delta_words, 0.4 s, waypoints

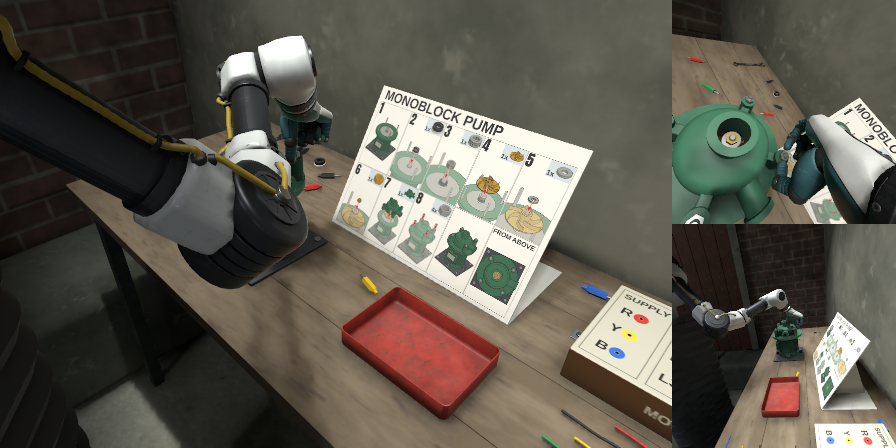R -75 400 793, -9 100 0, 25 2 97, 8, tips 17 30 106, 18 64 108, 6 43 69, -10 42 60, -22 40 55. Base. Camera 592, -1 57 82, 100 1 0

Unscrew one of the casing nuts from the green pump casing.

R left 1 near 2 tipnear 4 cw 49 close 7t500503500i500495500m500500505r500499506l501499505 B500500500
